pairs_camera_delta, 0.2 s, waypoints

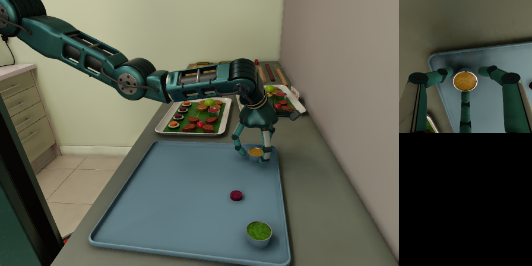R 161 54 745, 6 89 46, -74 35 -58, 58, tips 0 -37 153, 33 19 152, -32 19 153. Base. Camera 427, -6 -89 -46

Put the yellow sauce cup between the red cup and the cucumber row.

position x=+0 y=+4 z=+2 grip=-6 thumb thumb_x=+0 thumb_y=+4 thumb_z=+0 index index_x=-3 index_y=-1 index_z=+0 middle middle_x=+4 middle_y=-2 middle_z=+0 | base forward=+0 left=+0 turn_left=+0.0
